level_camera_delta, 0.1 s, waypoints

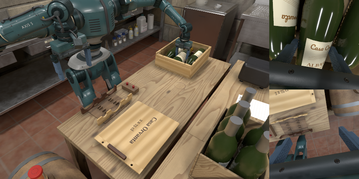R -214 368 564, 1 100 0, -64 0 -77, 110. L 351 665 1207, 1 100 0, 79 -1 -62, 73. Base. Camera 1537, 0 63 77, 100 0 0

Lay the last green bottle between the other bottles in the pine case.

R499500499501500499500 L500497500500500500491 B500500500
